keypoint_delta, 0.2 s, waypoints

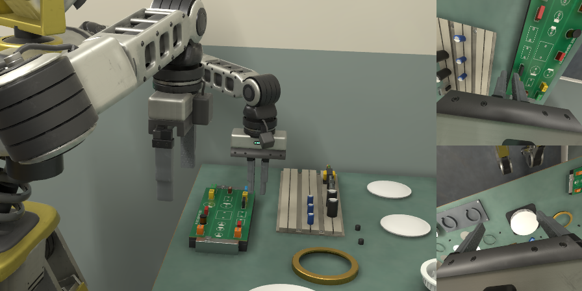R -49 341 850, 0 100 0, 20 0 98, 110. L 92 547 1295, 0 100 0, -99 0 12, 13. Base. Camera 1411, 1 33 94, 100 -2 0

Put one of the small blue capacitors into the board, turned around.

R500500500 L590501524487500502511500500 B500500500
